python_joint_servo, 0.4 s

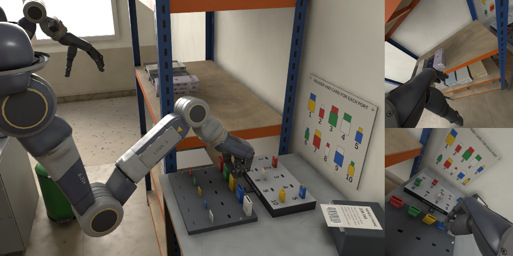R joints -9 23 7 98 -17 -84 18, 548 -218 79, 5 -2 -100, 93 -35 5, 0, tips 15 42 124, 16 53 125, 7 45 62, -10 42 56, -22 42 51. L joints -87 -60 135 130 76 -107 15, 326 355 259, 0 0 -100, -100 0 0, 96, tips 15 12 123, 21 -106 124, 4 -106 125, -13 -107 122, -28 -104 102. Torso joints 635. Base. Camera 66 -790 583, 46 77 -44, 85 -52 -2
right.servo_j([-0.153, 0.406, 0.120, 1.715, -0.292, -1.459, 0.322])
right.gripper.move(0.000)
right.move_thumb(0.015, 0.042, 0.124)
right.move_index(0.016, 0.053, 0.125)
right.move_middle(0.007, 0.045, 0.062)
right.move_ring(-0.010, 0.042, 0.056)
right.move_little(-0.022, 0.042, 0.051)
left.servo_j([-1.514, -1.054, 2.361, 2.260, 1.329, -1.871, 0.267])
left.gripper.move(0.096)
left.move_thumb(0.015, 0.012, 0.123)
left.move_index(0.021, -0.106, 0.124)
left.move_middle(0.004, -0.106, 0.125)
left.move_ring(-0.013, -0.107, 0.122)
left.move_little(-0.028, -0.104, 0.102)
torso.move(0.635)
base.move(0.000, 0.000, 0.000)

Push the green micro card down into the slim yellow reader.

right.servo_j([-0.014, 0.578, 0.172, 1.497, -0.252, -1.346, 0.197])
right.move_thumb(0.016, 0.054, 0.120)
right.move_index(0.018, 0.042, 0.121)
right.move_ring(-0.011, 0.042, 0.056)
right.move_little(-0.021, 0.041, 0.051)
left.servo_j([-1.514, -1.054, 2.361, 2.261, 1.330, -1.871, 0.267])
